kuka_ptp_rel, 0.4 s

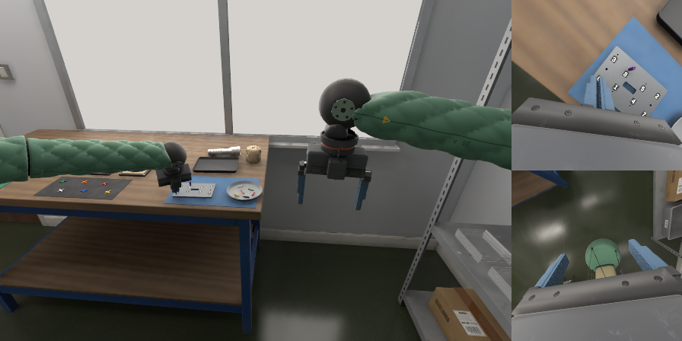R joints 96 37 -82 118 -81 98 -98, 639 -49 231, 0 0 -100, 0 -100 0, 110. L joints 100 55 -114 94 63 -67 83, 906 472 34, 41 29 -87, 57 -82 0, 4. Torso joints 619. Camera 154 20 554, 87 17 -47, 19 -98 0

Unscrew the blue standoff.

R: PTP_REL {A1 0.21, A2 -0.11, A3 0.12, A4 -0.04, A5 0.23, A6 0.17, A7 0.11}
L: PTP_REL {A1 -1.85, A2 -9.10, A3 1.51, A4 -11.88, A5 9.19, A6 -21.80, A7 38.22}
L: GRIP(0.0)
SET_torso({t1 -2.7})
